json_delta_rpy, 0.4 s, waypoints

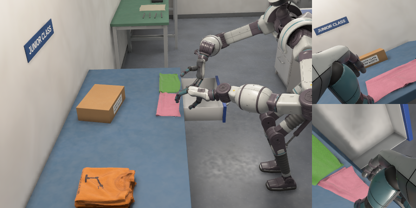R 722 81 904, 83 49 -28, -44 25 -86, 65, tips 21 16 153, 30 101 155, 5 101 155. L 742 328 888, 54 -26 -80, -81 7 -58, 66, tips 21 -15 153, 30 -101 155, 6 -101 154. Base. Camera 835 2038 1892, 4 -86 -51, -100 -2 -4

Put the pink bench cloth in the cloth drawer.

{"right": {"position": {"x": 4.4, "y": 22.9, "z": 14.6}, "rotation": {"roll": 5.7, "pitch": 18.8, "yaw": -18.9}, "grip": 0.75, "thumb": {"thumb_x": 0.0, "thumb_y": -12.8, "thumb_z": 0.0}, "index": {"index_x": 0.0, "index_y": 12.8, "index_z": -1.0}, "middle": {"middle_x": 0.0, "middle_y": 11.6, "middle_z": 0.0}}, "left": {"position": {"x": 38.8, "y": -14.3, "z": 18.3}, "rotation": {"roll": 3.4, "pitch": 20.8, "yaw": -12.2}, "grip": 0.75, "thumb": {"thumb_x": 0.0, "thumb_y": 11.1, "thumb_z": 0.0}, "index": {"index_x": 0.0, "index_y": -11.0, "index_z": 0.0}, "middle": {"middle_x": 0.0, "middle_y": -11.8, "middle_z": 0.0}}, "base": {"forward": -0.1, "left": 0.0, "turn_left": 0.0}}
